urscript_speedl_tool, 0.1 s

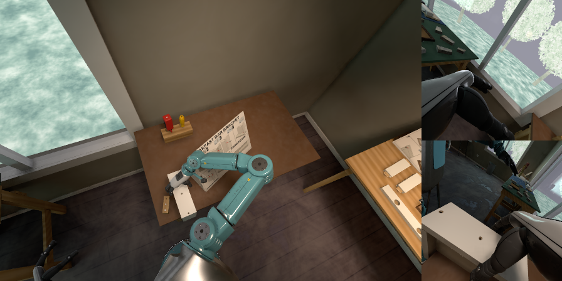R -80 991 223, 8 98 -18, -92 1 -38, 90, tips 15 -5 125, 21 99 125, 4 99 125. L -506 894 -36, 34 31 89, 94 -21 -28, 96, tips 15 10 124, 21 -102 125, 4 -103 125. Base. Camera 1910, 7 89 45, 100 -7 0

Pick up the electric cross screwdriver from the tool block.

speedl(in_tool([0.010, 0.008, -0.109, 0.00, 0.00, 0.00]), a=5) # right
rq_move(15) # right
set_thumb([0.000, 0.000, 0.000]) # right
set_index([0.000, 0.000, 0.000]) # right
set_middle([0.000, 0.000, 0.000]) # right
speedl(in_tool([0.000, 0.000, 0.000, 0.00, 0.00, 0.00]), a=5) # left
rq_move(0) # left
set_thumb([0.000, 0.000, 0.000]) # left
set_index([0.000, 0.000, 0.000]) # left
set_middle([0.000, 0.000, 0.000]) # left
set_base([0.000, 0.000, 0.00])
